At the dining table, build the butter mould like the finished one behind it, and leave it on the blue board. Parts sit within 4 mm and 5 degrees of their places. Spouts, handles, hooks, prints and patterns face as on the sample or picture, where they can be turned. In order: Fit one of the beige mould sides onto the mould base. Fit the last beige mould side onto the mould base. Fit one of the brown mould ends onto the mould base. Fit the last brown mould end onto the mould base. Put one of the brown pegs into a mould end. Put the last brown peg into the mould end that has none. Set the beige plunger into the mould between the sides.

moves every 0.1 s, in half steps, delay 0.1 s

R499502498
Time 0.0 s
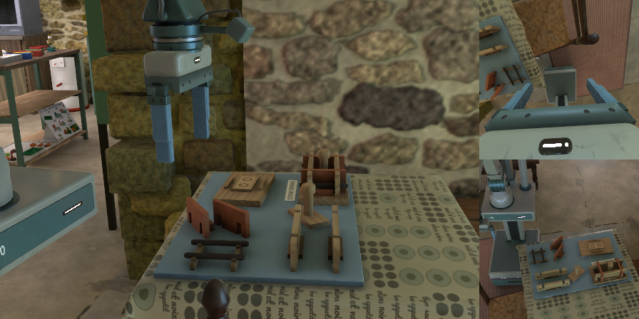C517 R484556433500600500469500405110e411457460

B501500506
B505500521
B510500540
B512501552
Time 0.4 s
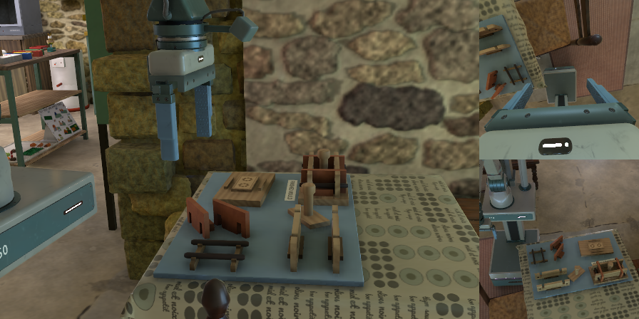C517 R486556436500600500472500404110e412457461

B511501549
B507500534
hold
hold
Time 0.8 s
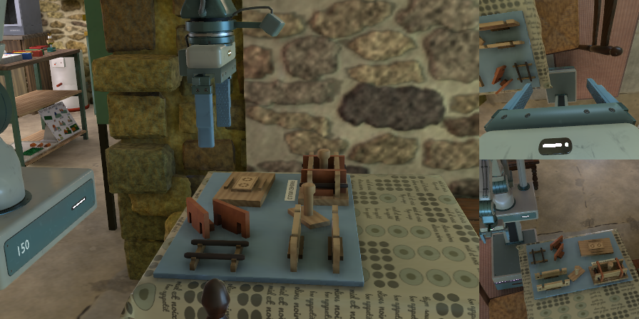C517 R494556450500600500484500401110e417457465

hold
R499502496
hold
hold
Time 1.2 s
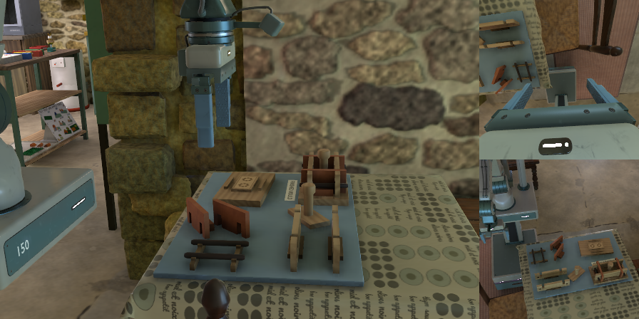C517 R494556449500600500484500401110e417457465

hold
hold
R508484506500494500460
R517470516500484500460
R533472536500472500460
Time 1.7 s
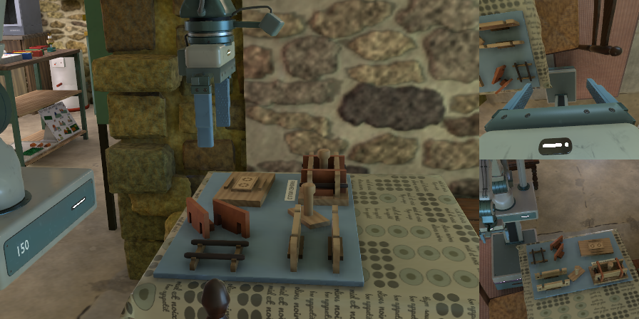C517 R494555449500600500485500401096e417457465

R550488550500464500468
R559500560500460500500
R559502562500460500500
R557502563500458500500
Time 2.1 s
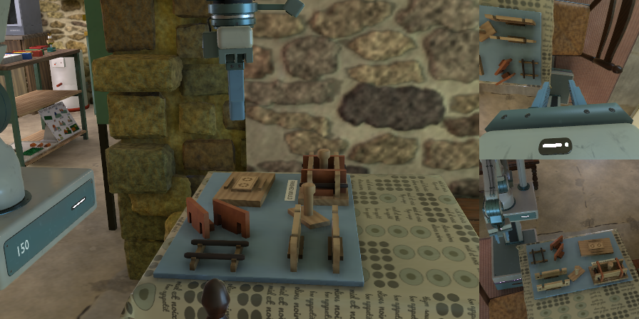C517 R503551459500600500508500400038e421459467

R559502560500458500500
R559504560500458500500
R559502560502460499500
R559504560502460499500
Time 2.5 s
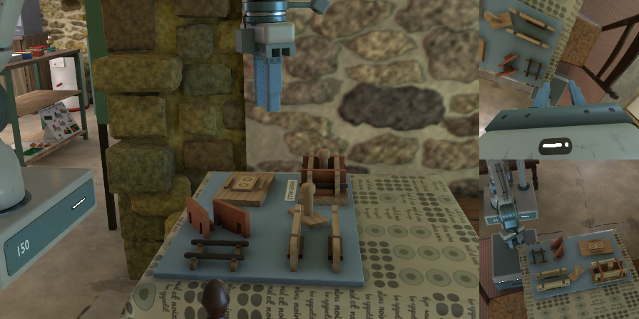C517 R515551472500600500537500407038e431462469

R559508560500460500500
R557518561500458500500
R556526559500458500500
R556538557500458500500
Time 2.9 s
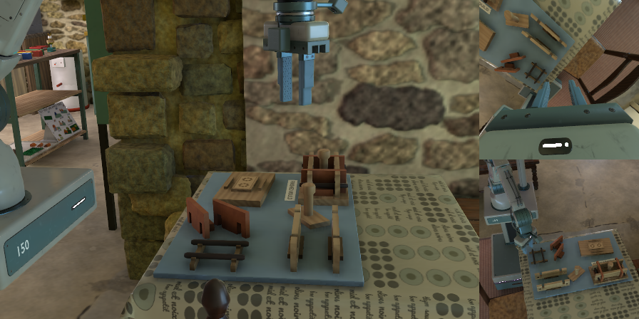C517 R527552485500600500562500421038e442468471

R553552556500460500500
R551570554502460499500
R547584549501460498500
R541598540499462498500
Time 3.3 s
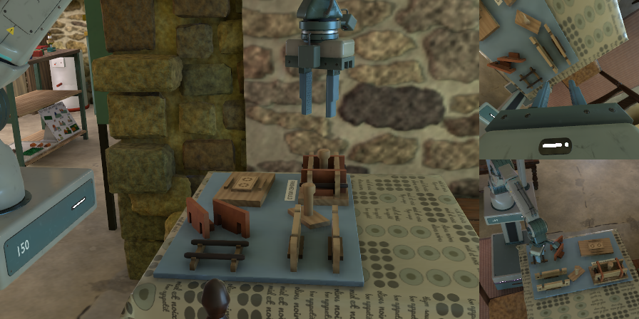C517 R538562497499600500582501442038e454478474

R533606534499464498500
R524614524500466500500
R517618516502470499500
R512618511502472499500
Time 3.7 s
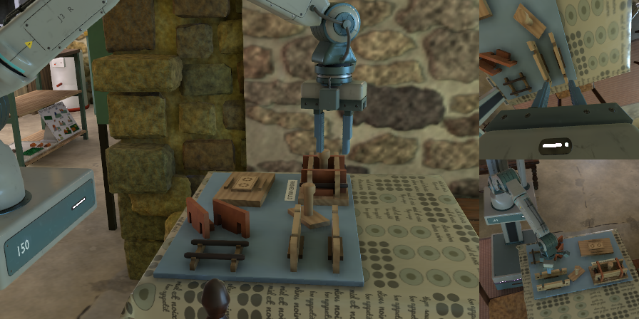C517 R545583504500600499594500466038e466490477

R508612506499476498500
R505592503499480498500
R502566499500486500500
R499534498
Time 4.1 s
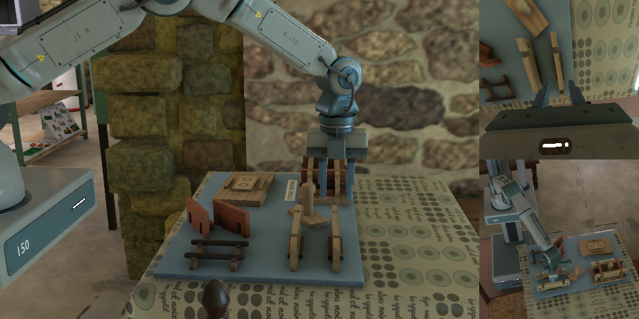C517 R547605506500600499598500483038e473502478

hold
hold
hold
hold
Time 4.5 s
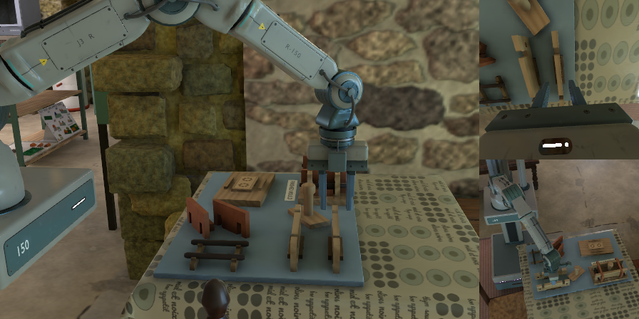C517 R547609506500600500599500485038e475504478

hold
R499502496
R498502494
hold
R499502496
hold
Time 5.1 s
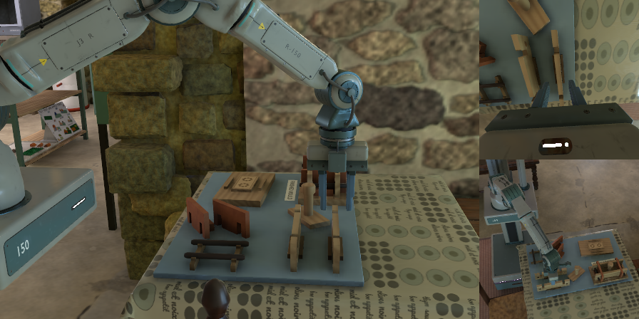C517 R547609506500600500599500485038e475504478

hold
R500524500
R501546504500498500500
R501564504
R501564502
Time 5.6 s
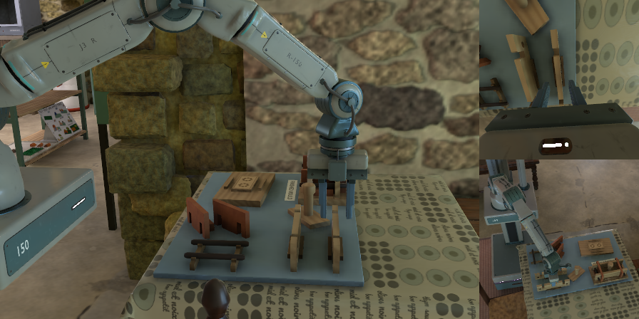C517 R547615507500600500599500486038e476507478

R498554499
R497538497
R499520496
hold
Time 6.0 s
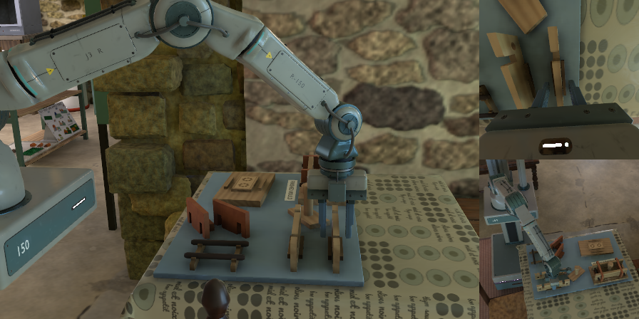C517 R547625507500600499599500486038e479513480

hold
R499500498
R499500498500500500462
hold
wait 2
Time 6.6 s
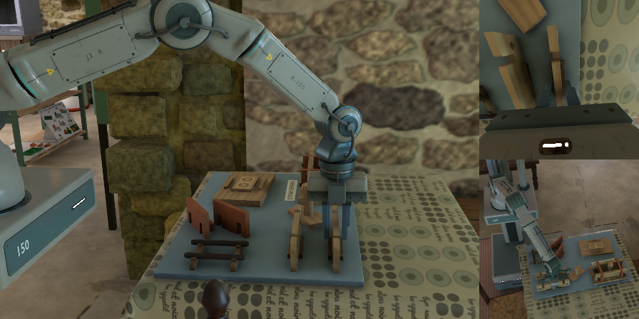C517 R547625507500600499599500486011e479514480

R499498498
R499484498
R498462499
R496434501
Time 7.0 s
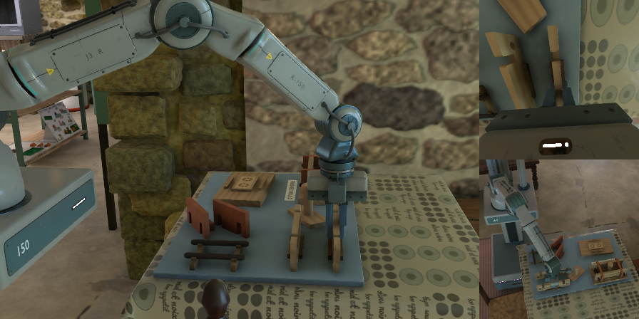C517 R547624507500600499599500486011e479513480

R493412510
R486406531500502500500
R475416553
R466444576500502500500
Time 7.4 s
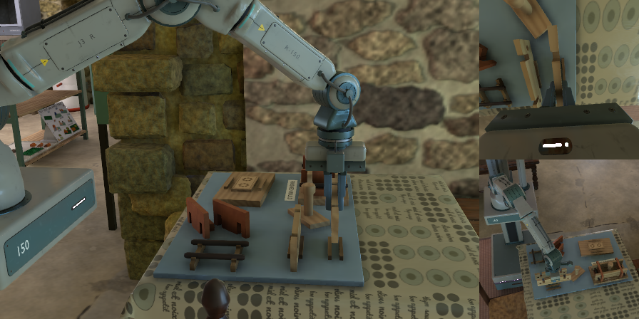C517 R546608510500600499599500485011e474503480

R460472593
R456492602501502502500
R454498602502502501500
R454500602502504499500
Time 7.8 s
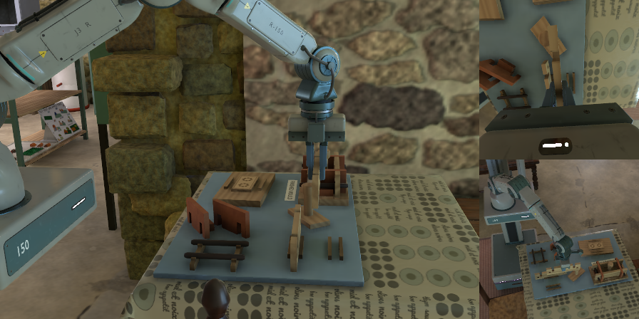C517 R539600528500600499599500484011e469498489

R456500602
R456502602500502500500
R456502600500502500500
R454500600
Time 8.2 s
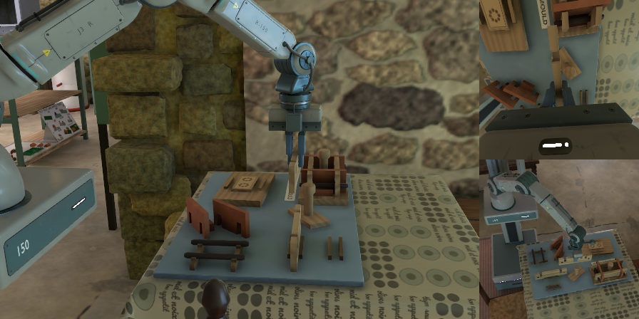C517 R530600549500600499598500482011e465498500

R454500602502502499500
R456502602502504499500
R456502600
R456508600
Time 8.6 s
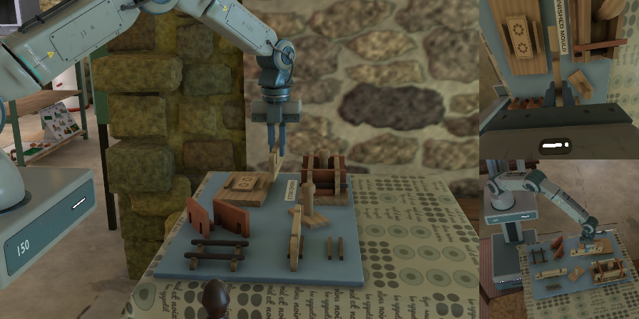C517 R521600570500600500598500480012e462501512

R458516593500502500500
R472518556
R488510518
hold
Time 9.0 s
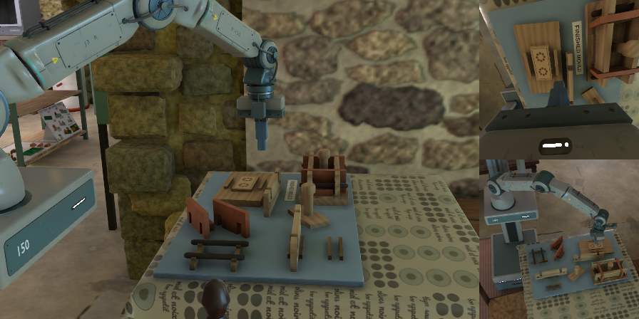C517 R513602589500600499598500479000e458509523

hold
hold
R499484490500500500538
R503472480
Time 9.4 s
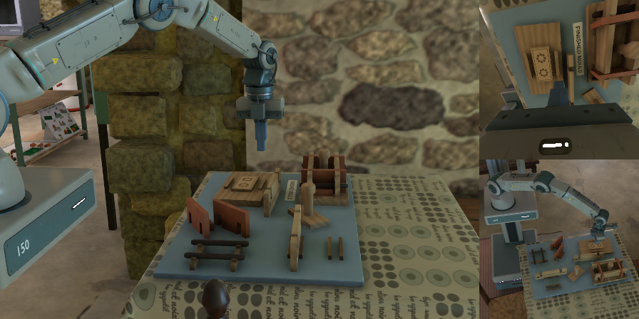C517 R514602589500600499598500479000e458509523

R517480456
R527510434
R529546434
R520570453
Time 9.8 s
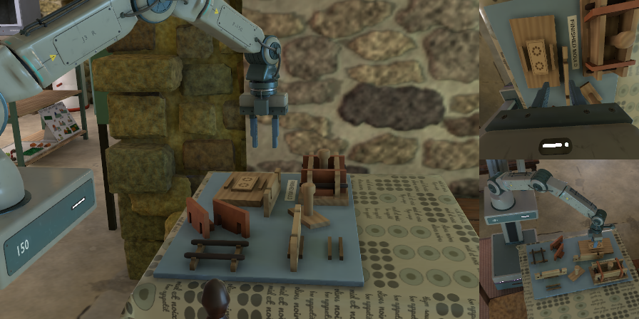C517 R517599581500600499598500479038e459505519

R507570475
R503552489502500499500
R498526494
hold
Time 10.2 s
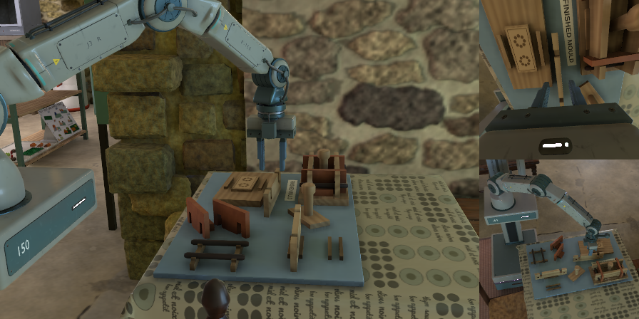C517 R520612575500600500598500479038e463509517

hold
hold
hold
R499518496500500500486
R499536496
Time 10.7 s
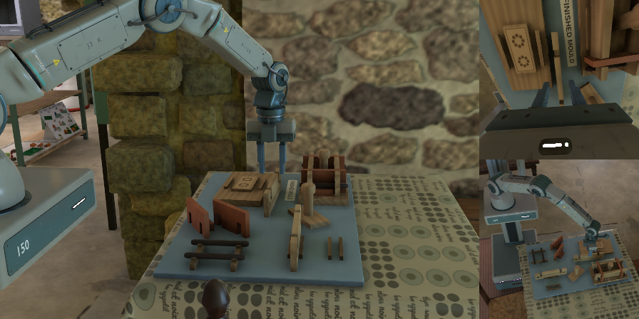C517 R519613575500600500598500479038e463509517

R499550496501500502500
R499548498
R499540496
R499530496
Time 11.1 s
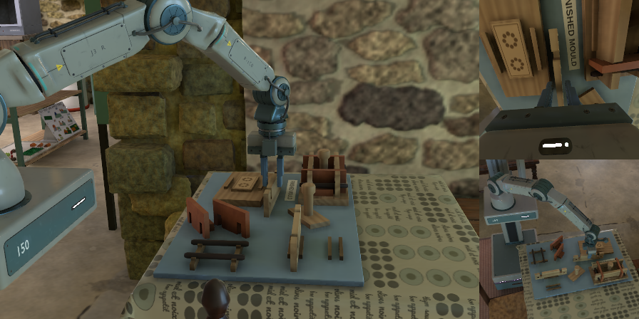C517 R520622575499600500598501479024e465515518

R499516496
hold
hold
hold
R499502496500500500476
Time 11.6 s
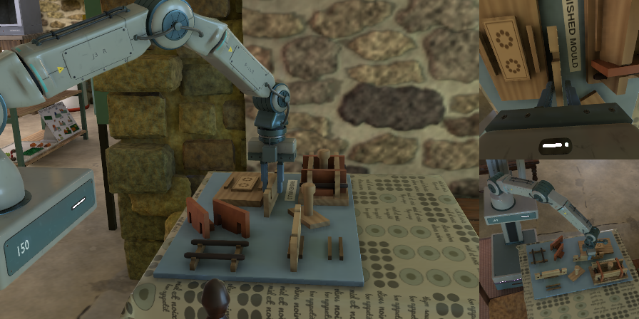C517 R520625575500600500598501479024e466517519

hold
hold
hold
R498498499
R498484499
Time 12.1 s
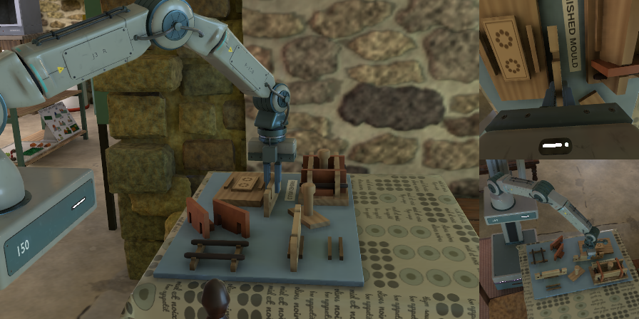C517 R520625575500600500598500479011e466517519

R496466501
R489450520
R477446542
R466460570
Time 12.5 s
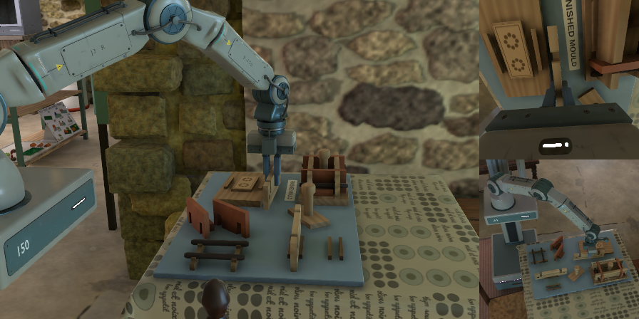C517 R519619576500600500598500479011e465514519

R462482579499502498500
R467506566
R477512544
R488510518
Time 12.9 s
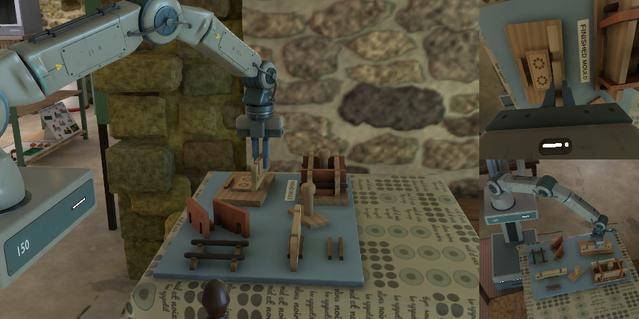C517 R512614591500600499598500478011e460516527

R495504504
hold
hold
R499508496
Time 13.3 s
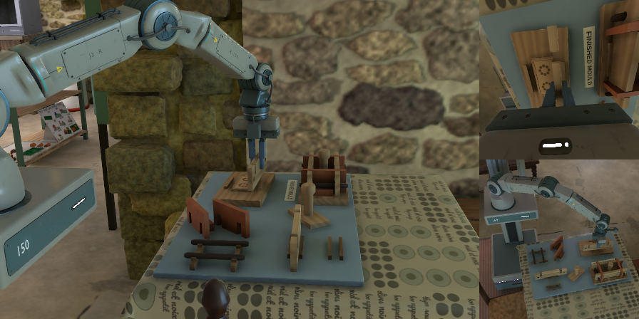C517 R511616594500600500598500478011e459518529

R497514497501500502500
R496520495
R498518494
R499516496
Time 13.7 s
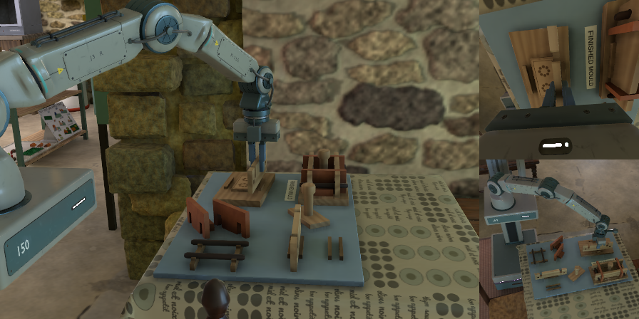C517 R511618594499600500598501478011e459520529

R499512496
R497508497
hold
hold
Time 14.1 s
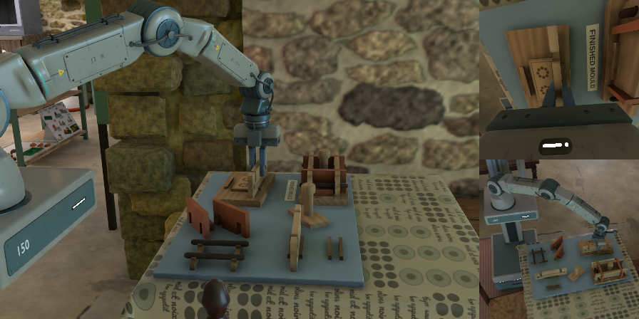C517 R511621594500600500598500478011e460521529

hold
R499500496500500500527
hold
hold
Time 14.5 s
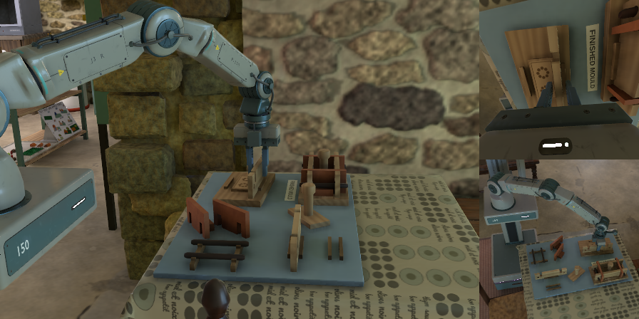C517 R511621594500600500598500478038e460521529

hold
R496490495
R498468494
R499438490
R501412481
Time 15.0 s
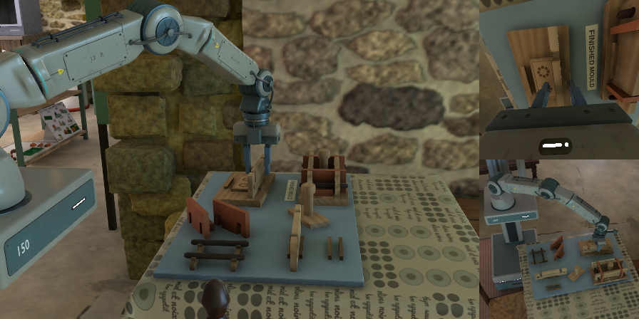C517 R511618594500600500598500478038e460520529

R505404459500498500500
R511412437
R515440413500498500500
R519470397500496500500
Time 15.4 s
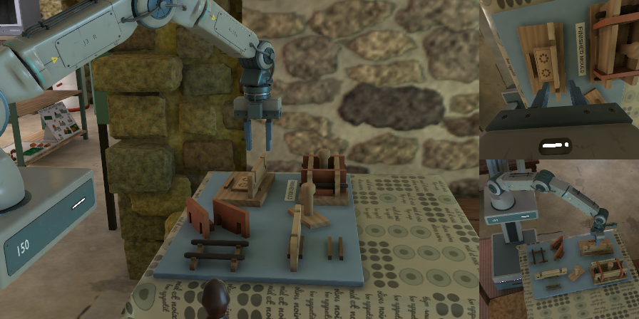C517 R512600587500600500598500479038e458506522

R522492388
R524500385
R521502384500498500500
R521500384500496500500
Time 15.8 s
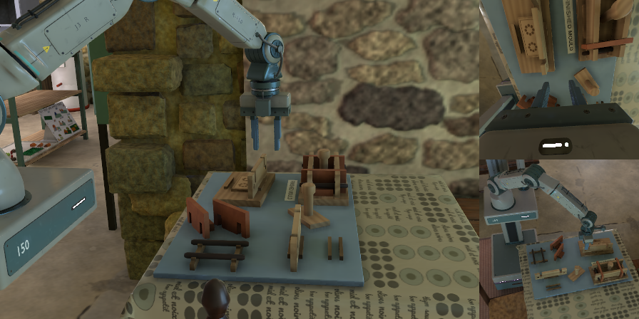C517 R517596566500600500598500480038e459494508

R521500384
R524502385498498501500
R524502385498498501500
R521502384500496500500
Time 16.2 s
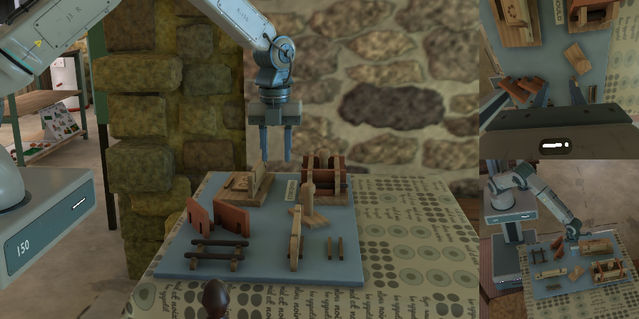C517 R521596543500600500598500482038e460488495

R521504384
R522512386500498500500
R520536403
R513568430500498500500
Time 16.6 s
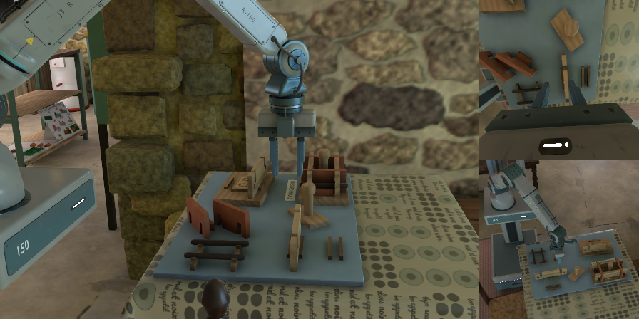C517 R526597520500600500599500484038e461486483

R507582459
R503572480500498500500
R500546492
R499522496
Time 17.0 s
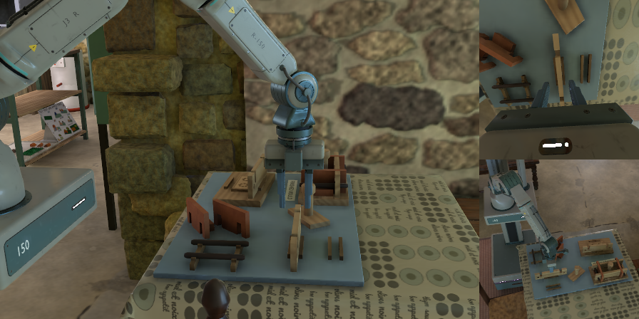C517 R528611510500600500599500486038e467492479

R499506498500500500500
hold
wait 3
R500500500
hold
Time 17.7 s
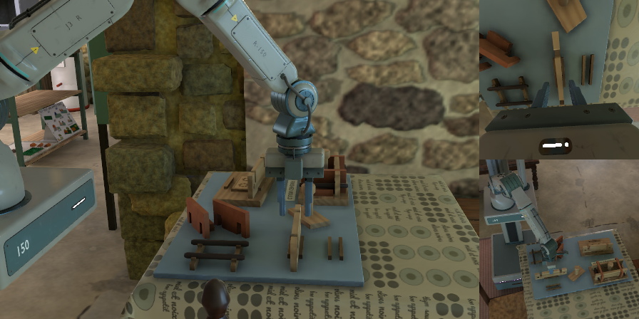C517 R528613510500600500599500486038e468494479

hold
hold
R501518496
R503536495
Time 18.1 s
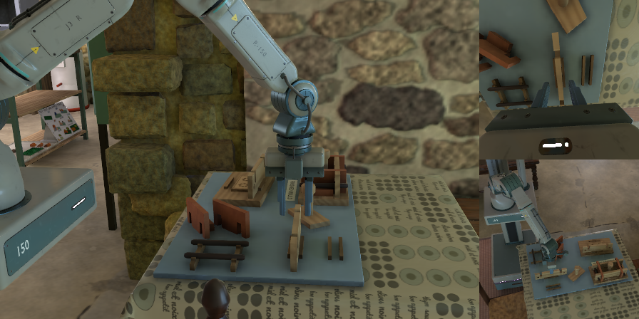C517 R528613510500600500599500486038e468494479

R501550496
R501548498
R499540496
R499528498
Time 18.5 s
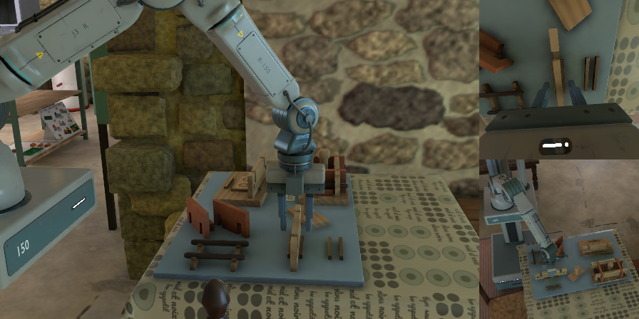C517 R528622510500600500599500486038e471499480

R498516499
R499506498
hold
hold
R499502498501500502462
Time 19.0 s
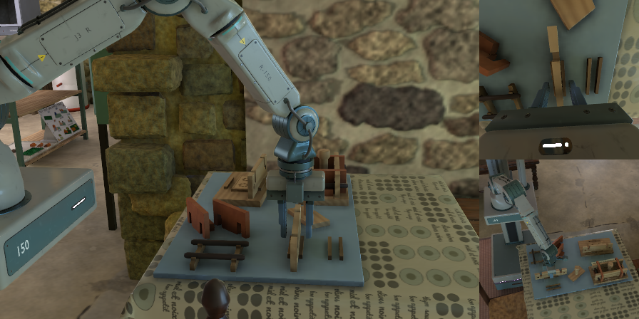C517 R528625510500600500599500486038e472501480

hold
hold
hold
R499492498
R499474498
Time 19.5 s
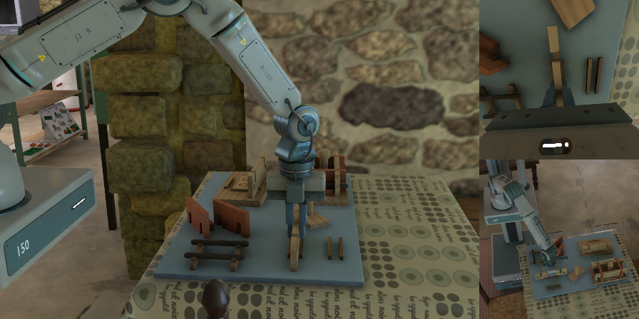C517 R528625510499600500599501486011e473501480

R495450505
R489426520
R482422545500502500500
R472432570
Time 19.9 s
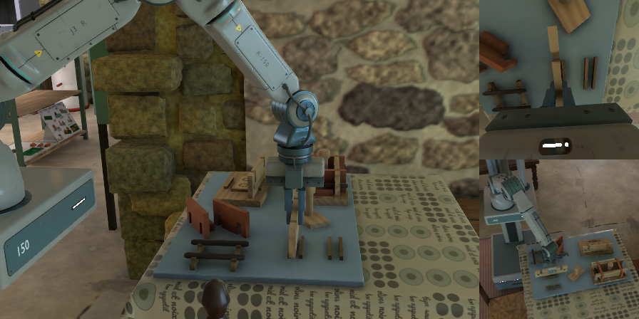C517 R527616511499600500599501486011e469495480

R465452589500502500500
R461466598500502500500
R460478601500504500500
R461486603
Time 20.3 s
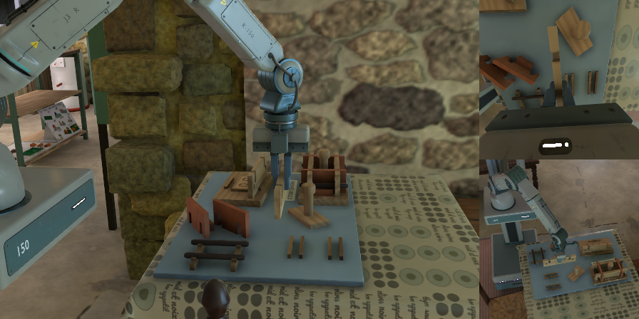C517 R521604528500600500599500484011e462489488

R461490603
R459494603502502499500
R459496603
R459500605502504499500
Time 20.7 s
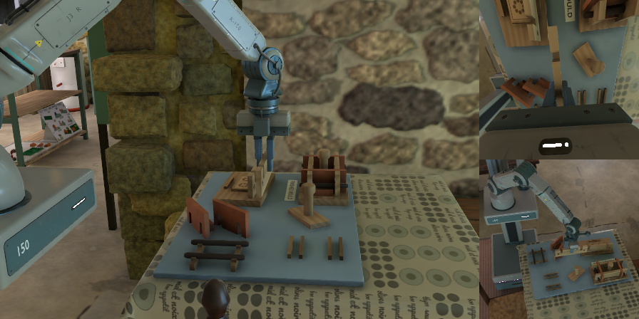C517 R513602550500600500598500482011e458489500

R459504605
R459506603
R458510601500502500500
R461518603
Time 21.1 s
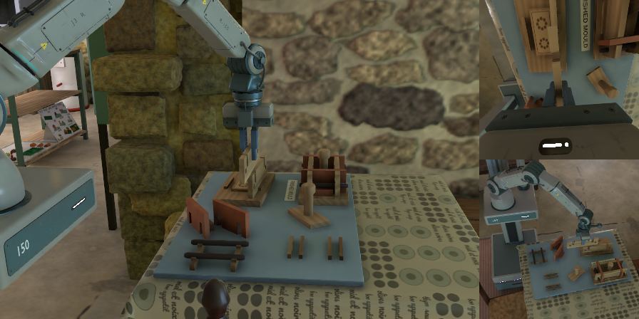C517 R505602572500600500598500481011e455493512

R461532598502502499500
R463546590502502499500
R471552566
R484552538500502500500
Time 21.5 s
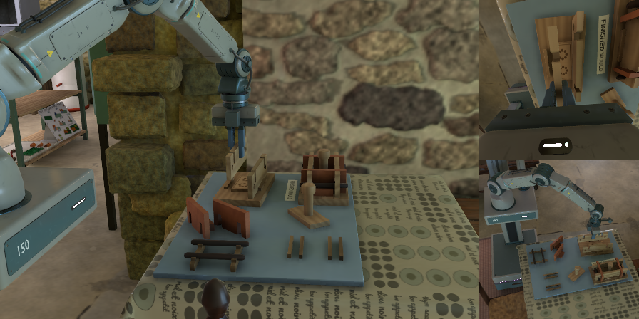C517 R497608592500600500598500479011e453503526

R496538514
R498518501
R499504498502500499500
hold
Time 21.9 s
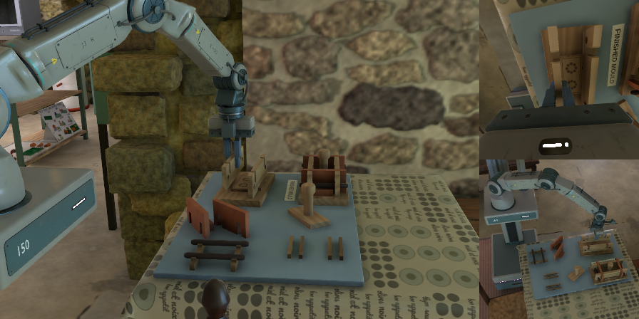C517 R495616598500600500598500478011e453510531

hold
R497506497
R495514497
R495518497
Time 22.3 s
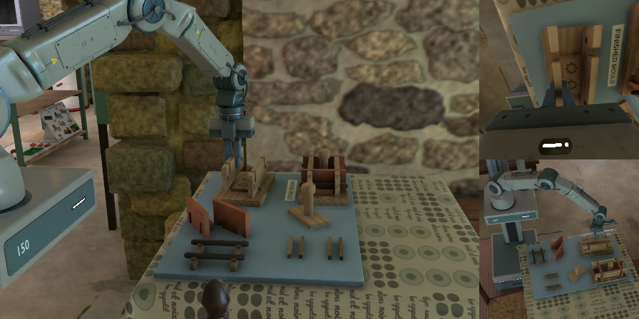C517 R495616598500600500598500478011e453510531

R499518496
R499516496500500500500
R499514496
R499508498
